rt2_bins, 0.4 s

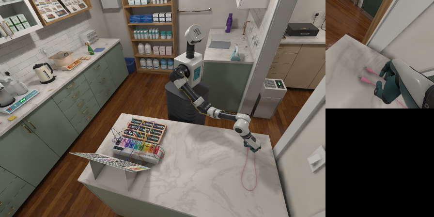R 676 -172 922, 0 -1 -100, 95 31 0, 5, tips 17 33 106, 18 62 108, 7 44 75, -10 40 66, -21 39 59. Base. Camera 746 -953 1898, -57 46 -68, 69 72 -9

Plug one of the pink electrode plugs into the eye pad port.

0 128 132 126 129 128 129 240 128 128 128 128 128 128 128 128 128 128 128 128 128 128 128 128 128 128
